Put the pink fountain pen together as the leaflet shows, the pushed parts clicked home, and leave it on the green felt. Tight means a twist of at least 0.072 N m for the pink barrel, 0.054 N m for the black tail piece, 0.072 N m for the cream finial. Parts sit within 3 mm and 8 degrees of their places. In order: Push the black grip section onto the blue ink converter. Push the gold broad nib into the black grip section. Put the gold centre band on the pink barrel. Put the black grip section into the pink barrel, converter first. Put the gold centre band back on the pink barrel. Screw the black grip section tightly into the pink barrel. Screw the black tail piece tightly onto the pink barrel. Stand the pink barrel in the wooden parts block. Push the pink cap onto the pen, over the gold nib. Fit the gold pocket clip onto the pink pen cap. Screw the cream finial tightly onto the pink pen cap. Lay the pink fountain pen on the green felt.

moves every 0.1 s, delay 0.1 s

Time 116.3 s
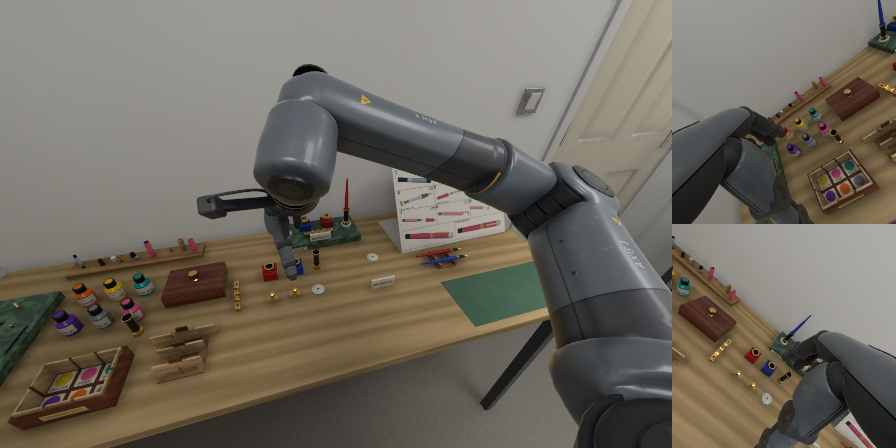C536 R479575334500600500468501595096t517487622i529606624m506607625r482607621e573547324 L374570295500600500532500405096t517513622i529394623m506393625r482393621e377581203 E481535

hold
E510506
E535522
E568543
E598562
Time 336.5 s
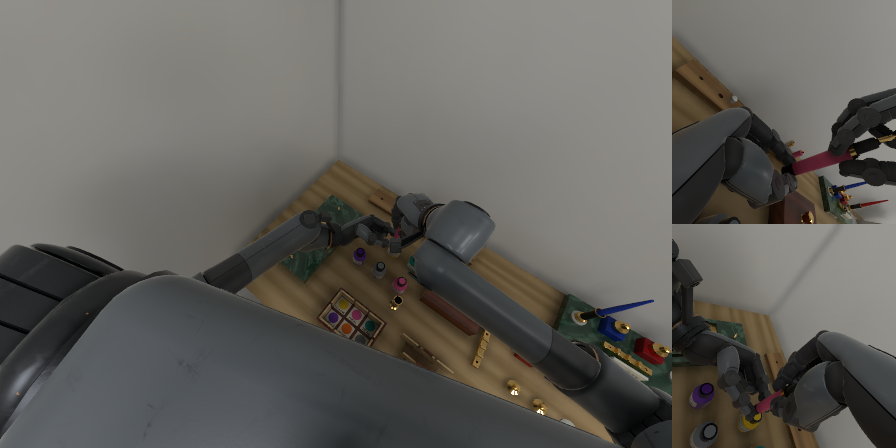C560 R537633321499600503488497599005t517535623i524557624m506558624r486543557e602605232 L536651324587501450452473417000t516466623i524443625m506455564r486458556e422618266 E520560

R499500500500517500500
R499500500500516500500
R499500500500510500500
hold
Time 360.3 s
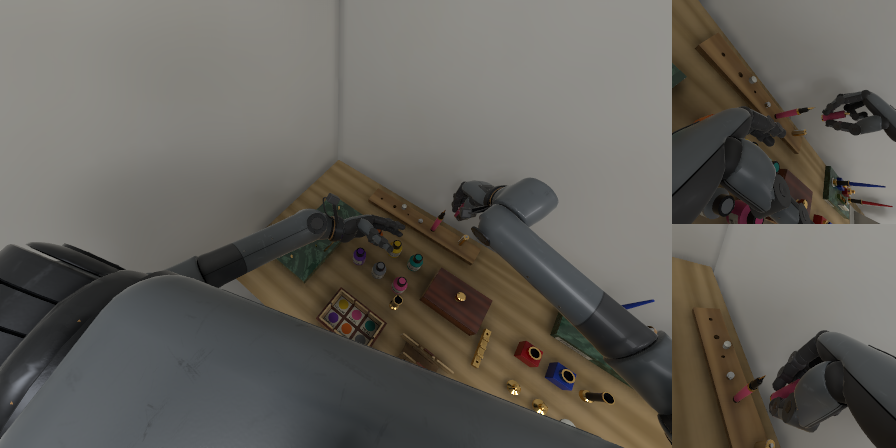C560 R580645341501600499497501600007t517534623i524558624m506557625r486543556e611595232 L537649324586501450459444428096t517513622i529394623m506393624r487460567e416613275 E520560

R486492513500481500500
R493501507500489500500
R498507502500495501500t500509497i500496499m500494497
R500509499t500507497i500497499
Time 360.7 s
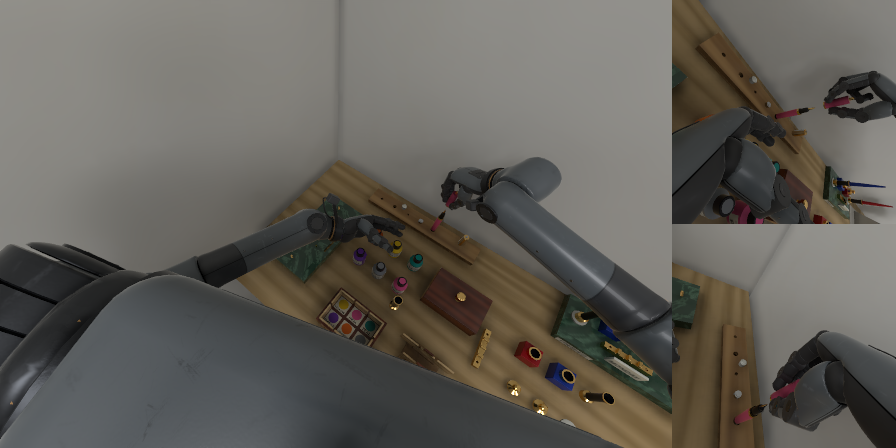C560 R575643346501600499472501596007t517534623i524558624m506557625r486543556e613590240 L537649324586501450459444428096t517513622i529394623m506393624r487460567e416613274 E520560

R500507500m500495498
R500504500t500508498
hold
hold
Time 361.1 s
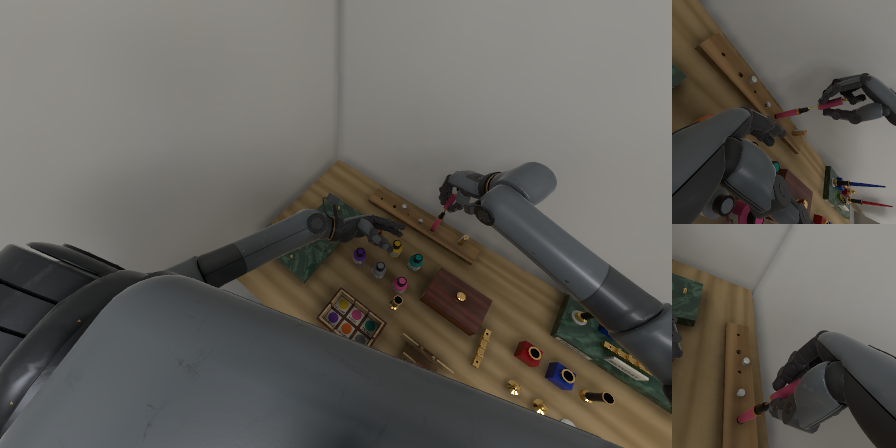C560 R575646346500600499472501596008t517533623i524558624m506557625r486543556e613590240 L537649324586501450459444428096t517513622i529394623m506393624r487460567e416613275 E520560

hold
hold
R501501500501500499500
R501502500501500498500
R500503499501500498500
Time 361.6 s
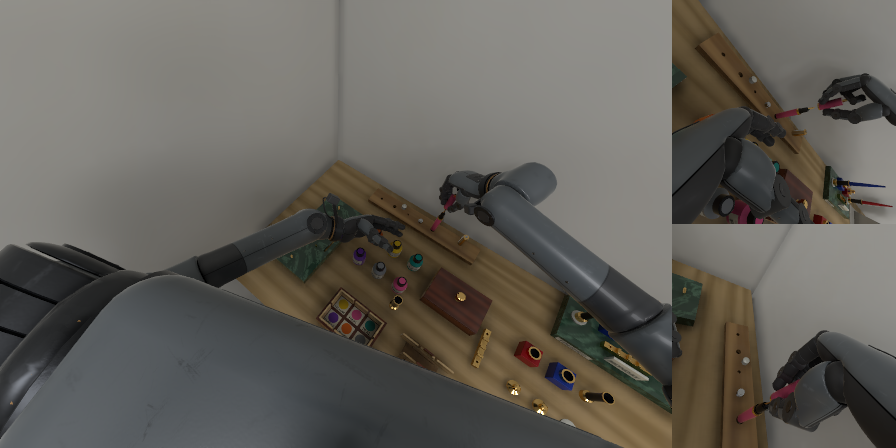C560 R575646346501600500472500596008t517534624i525558624m506557625r486543556e613591240 L537649324586501450459444428096t517513622i529394623m506393624r487460567e416613275 E520560

R500504499501500498500
R500505500501500499500
R500505500
R500505500
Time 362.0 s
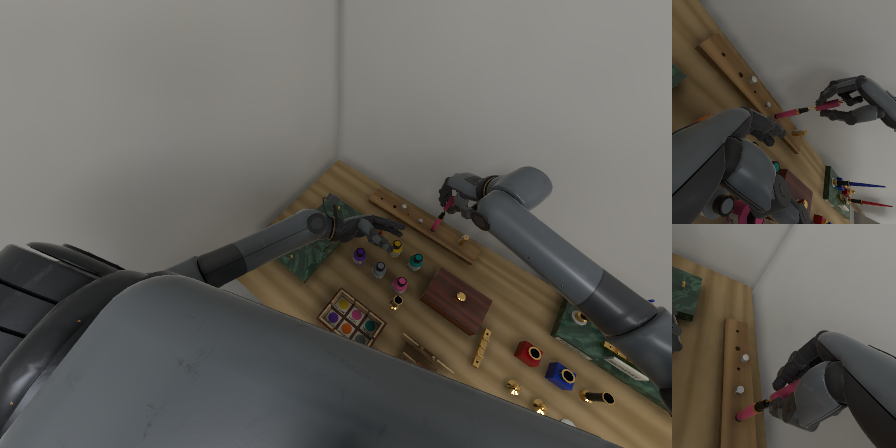C560 R575647346503600501472500596008t517534624i525558624m506557625r486543556e612592239 L537649324586501450459444428096t517513622i529394623m506393624r487460567e416613275 E520560

R500505500
R500505500
R500505500
R500505500
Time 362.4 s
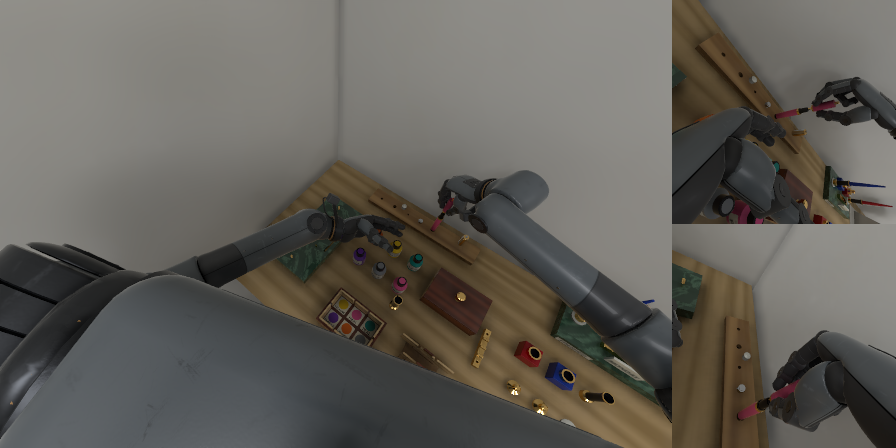C560 R575650346503600501472500596008t517534624i525558624m506557625r486543556e611592239 L537649324586501450459444428096t517513622i529394623m506393624r487460567e416613275 E520560

R500505499
R500505499
R500505500
R500506500
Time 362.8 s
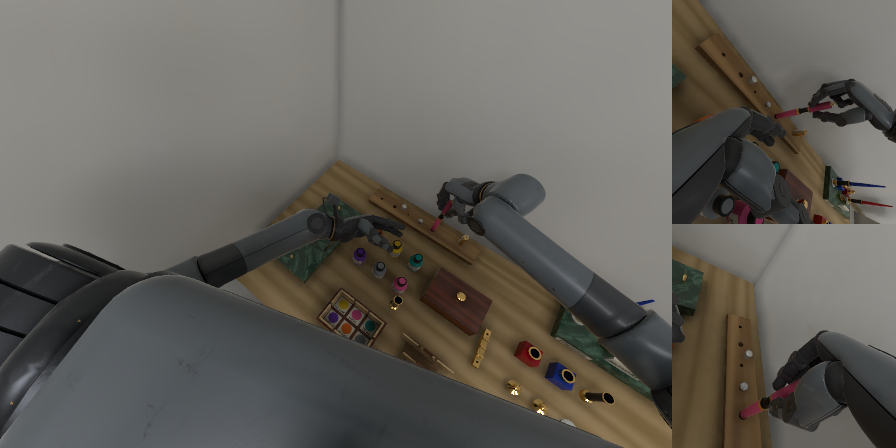C560 R575652346503600501472500596008t517534624i525558624m506557625r486543556e611593239 L537649324586501450459444428096t517513622i529394623m506393624r487460567e416613275 E520560

R500505500
R500505500
R500505500
R500505499
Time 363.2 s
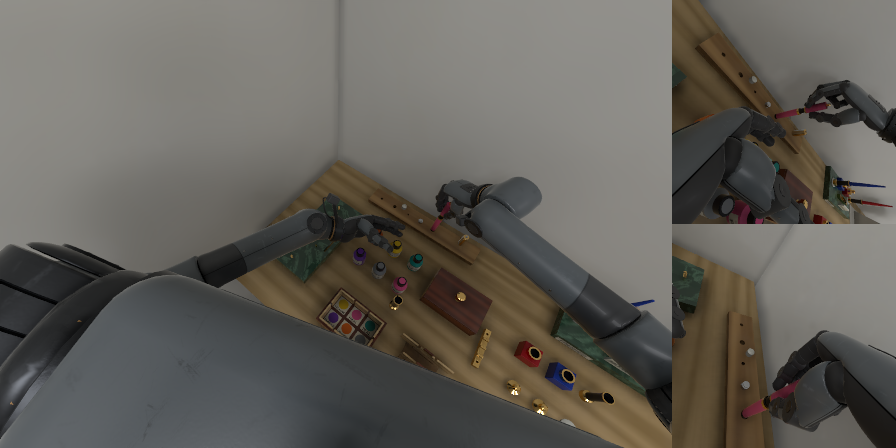C560 R575654346503600501472500596008t517534624i525558624m506557625r486543556e610594239 L537649324586501450459444428096t517513622i529394623m506393624r487460567e416613275 E520560

R499505500
R499505500
R500504500
hold
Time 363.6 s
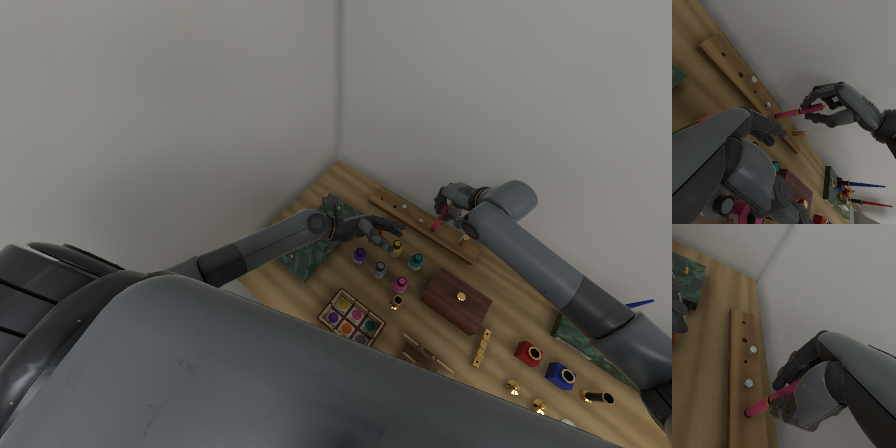C560 R575657346503600501472500596008t517534624i525558624m506557625r486543556e609595239 L537649324586501450459444428096t517513622i529394623m506393624r487460567e416613275 E520560

R500500500
hold
R500500500
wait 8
R501504499
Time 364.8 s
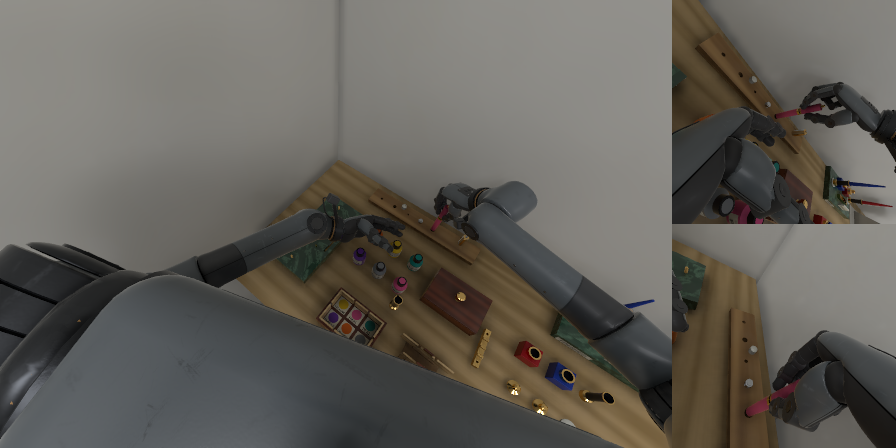C560 R575657346503600501472500596008t517534624i525558624m506557625r486543556e609595239 L537649324586501450459444428096t517513622i529394623m506393624r487460567e416613275 E520560

R501507498t501514495i500495498m500492496r500499501
Rt502521492i499491497m500488494
Rt502525489i499489496m500487493
Rt503527488i499488495m500485492
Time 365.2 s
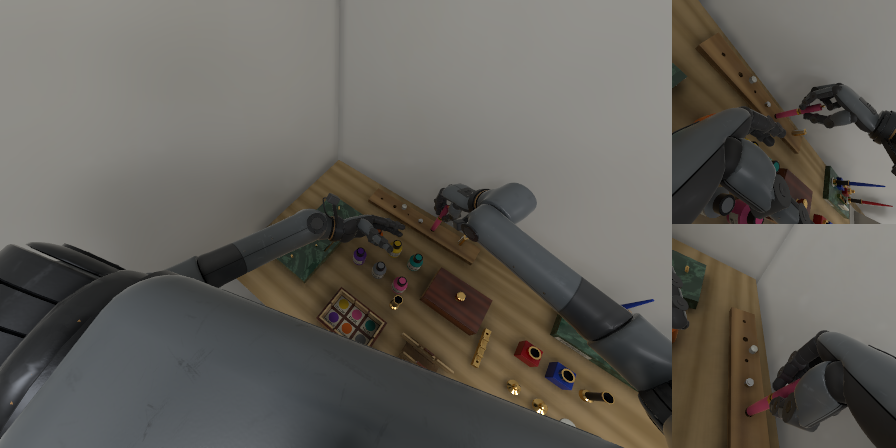C560 R576658346503600502472499596006t517535623i524558624m506557624r486542557e610596239 L537649324586501450459444428096t517513622i529394623m506393624r487460567e417613275 E520560

Rt503527488i499487495
R500505499
hold
R501508499
R501511499
